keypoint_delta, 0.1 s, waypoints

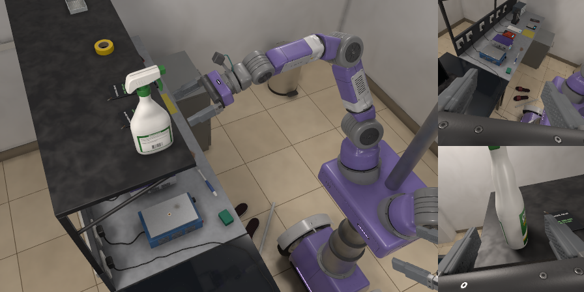R -85 746 696, -87 26 -41, -43 0 90, 94. L 416 781 320, -62 49 62, 71 1 70, 94. Camera 1497, 0 80 61, 100 -1 0

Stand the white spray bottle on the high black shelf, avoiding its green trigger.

R521493510501501500500499499 L499500500
